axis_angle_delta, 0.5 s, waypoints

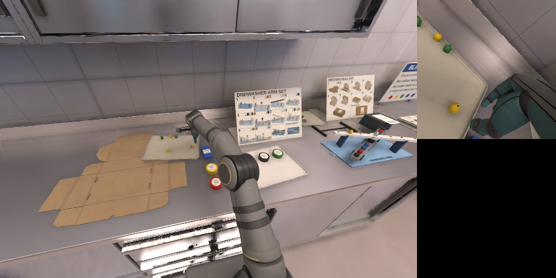R 681 78 61, 0 0 -100, 98 -21 0, 13, tips 13 21 104, 13 57 105, 5 37 62. Base. Camera 25 142 564, 78 -16 -61, -20 -98 0

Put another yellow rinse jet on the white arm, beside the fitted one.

position: 0.6 1.2 -0.6; rotation: -0.03 -0.25 0.97 1.7; gripper: 1.3; thumb: 0.0 0.0 0.1; index: 0.0 0.0 0.0; middle: 0.0 0.0 0.0
base: 0.0 0.0 0.0
